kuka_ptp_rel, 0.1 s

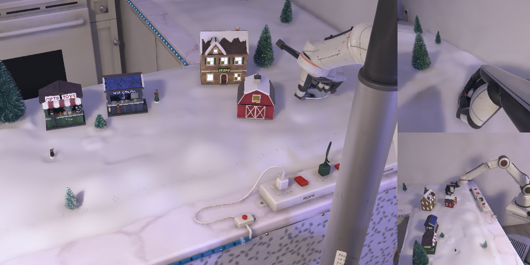R joints -29 40 83 -65 28 97, 795 345 15, 23 29 -93, 92 -37 11, 0, tips 24 50 154, 26 79 156, 9 64 92, -15 60 81, -31 59 74. Torso joints 522. Camera -581 173 824, 76 29 -58, 36 -93 0

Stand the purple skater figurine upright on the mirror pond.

GRIP(3.6)
SET_thumb({thumb_x 0.0, thumb_y -2.1, thumb_z -0.1})
SET_index({index_x -1.0, index_y 0.9, index_z 0.0})
